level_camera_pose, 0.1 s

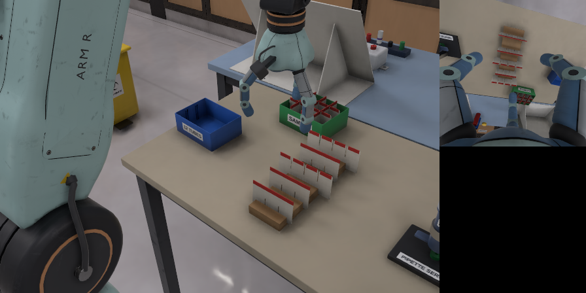R 87 405 650, 0 100 0, -47 0 88, 106, tips 0 -64 147, 51 30 147, -51 30 147. Camera 644, -4 60 80, 100 6 0
R522601412500600500453500588106t500500500i500500500m500500500

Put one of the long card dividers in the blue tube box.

R524606414500600500468500595087t500507500i490494500m510494500
